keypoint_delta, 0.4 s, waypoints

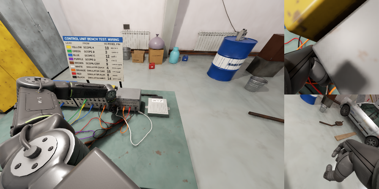R 588 423 -96, -3 100 5, 91 0 42, 14, tips 14 21 90, 14 58 91, 6 37 62, -8 34 55, -18 33 50. L -174 578 475, 58 82 4, 82 -57 -6, 0, tips 14 -30 89, 16 -47 91, 5 -38 52, -9 -36 47, -18 -35 43. Base. Head 35 42. Camera 611, 0 67 74, 100 0 0

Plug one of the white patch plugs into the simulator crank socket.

R500500501496500498505501502t501500500m500500500r500500500l500500500 L503498508498502501505497500t504480488i505521482m500500500r500500500l500500500 B500500500 E499500
